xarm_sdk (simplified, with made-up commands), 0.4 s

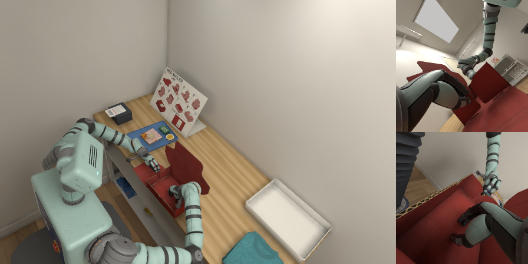R 468 -34 815, 0 0 -100, -4 100 0, 27, tips 13 21 104, 17 59 105, 4 60 105. L 475 139 853, 9 -78 -62, -8 61 -79, 5, tips 12 -30 105, 17 -48 105, 3 -48 105. Base. Camera 3 -562 2012, 52 48 -70, 75 -65 11
right.set_servo_cartesian([468.5, -34.2, 814.6, 179.9, 0.2, -177.7])
right.set_gripper_position(282)
right.move_thumb(12.8, 20.5, 103.8)
right.move_index(17.2, 59.5, 104.8)
right.move_middle(3.7, 60.3, 104.7)
left.set_servo_cartesian([475.2, 139.4, 853.4, -128.0, -0.3, -173.0])
left.set_gripper_position(51)
left.move_thumb(12.3, -30.5, 104.7)
left.move_index(17.4, -47.8, 105.2)
left.move_middle(3.4, -48.1, 104.9)
base.move(0.0, 0.0, 0.0)

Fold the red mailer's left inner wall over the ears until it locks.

right.set_servo_cartesian([468.1, -35.8, 806.9, 180.1, 0.1, -177.6])
right.set_gripper_position(289)
right.move_thumb(12.8, 20.5, 104.6)
right.move_index(17.2, 59.6, 105.5)
right.move_middle(3.8, 60.3, 105.4)
left.set_servo_cartesian([424.8, 157.2, 841.7, -121.2, 1.0, -162.8])
left.set_gripper_position(58)
left.move_thumb(12.2, -30.4, 104.7)
left.move_index(17.7, -48.5, 105.9)
left.move_middle(3.7, -48.6, 105.8)
